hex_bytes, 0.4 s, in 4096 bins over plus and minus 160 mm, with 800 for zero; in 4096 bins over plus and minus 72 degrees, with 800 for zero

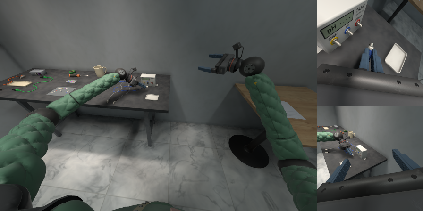R 272 219 616, -69 14 71, 64 -34 69, 110. L -122 482 778, 79 60 13, 31 -20 -93, 7. Camera 529, 0 67 74, 100 0 0

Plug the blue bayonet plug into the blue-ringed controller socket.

8027FD8058008008000007E67D27F18808A767BFFF
